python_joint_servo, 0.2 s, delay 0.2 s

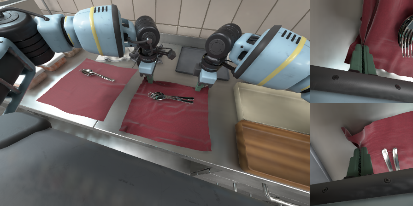R joints 118 18 -87 82 84 -89 -30, 577 -58 30, 10 2 -100, -99 -6 -10, 2. L joints 126 33 -99 93 -89 82 -26, 561 156 30, 9 0 -100, -99 -6 -9, 2. Torso joints 380. Base. Head 17 54. Camera 193 22 392, 56 17 -81, 30 -95 0
right.servo_j([2.055, 0.311, -1.521, 1.427, 1.468, -1.549, -0.522])
right.gripper.move(0.002)
left.servo_j([2.202, 0.569, -1.728, 1.629, -1.546, 1.435, -0.456])
left.gripper.move(0.002)
torso.move(0.380)
base.move(0.000, 0.000, 0.000)
head.move(0.302, 0.949)

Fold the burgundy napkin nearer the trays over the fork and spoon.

right.servo_j([2.091, 0.391, -1.536, 1.679, 1.347, -1.511, -0.347])
right.gripper.move(0.000)
left.servo_j([2.259, 0.644, -1.734, 1.865, -1.692, 1.400, -0.277])
left.gripper.move(0.000)
